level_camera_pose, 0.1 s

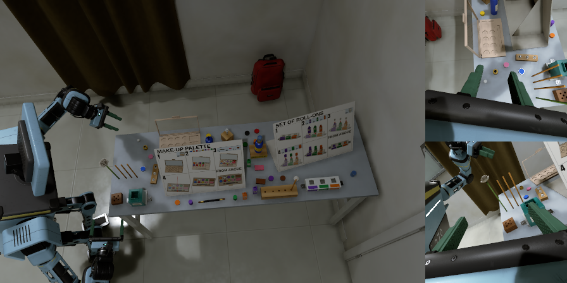R -569 1397 334, -11 14 98, 95 31 6, 110. L -569 1330 805, 66 75 -4, -21 13 -97, 46. Base. Camera 1605, -6 89 46, 100 7 0
R358849334489514598595531506110 L358833451566575496479513403046 B500500500

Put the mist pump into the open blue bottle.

L361843451555583499483510402046
